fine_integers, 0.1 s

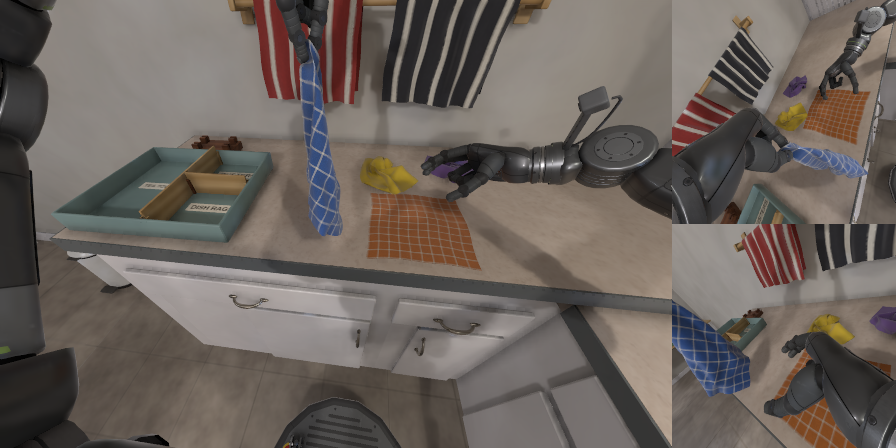R 488 -137 186, -26 83 -50, 95 30 0, 82, tips 15 -1 124, 23 96 125, 6 96 125, -10 40 66, -21 39 60. L 466 103 387, 0 0 -100, -76 65 0, 0, tips 14 -41 124, 17 -53 126, 6 -45 63, -10 -43 56, -22 -42 51. Base. Head 8 42. Camera 93 10 428, 71 10 -69, 14 -99 -1
48777,-13696,18579,-12864,-17648,-7489,8183,1497,-97,12430,2339,9600,12524,648,9573,12512,-976,3984,6618,-2125,3902,5964,46641,10269,38702,-13218,28481,37,0,1379,-4063,12449,1687,-5294,12600,636,-4484,6286,-1011,-4343,5565,-2170,-4152,5089,0,0,0,1391,7316

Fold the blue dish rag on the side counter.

48940,-13786,18560,-12521,-17815,-7291,7636,1497,303,12430,2339,9500,12524,648,9373,12512,-978,3988,6631,-2051,3902,5898,45710,9816,38706,-10944,29434,51,0,1752,-6328,11470,2038,-2876,11489,636,-4467,6306,-1026,-4375,5539,-2115,-4124,5117,2,0,1,1396,7316
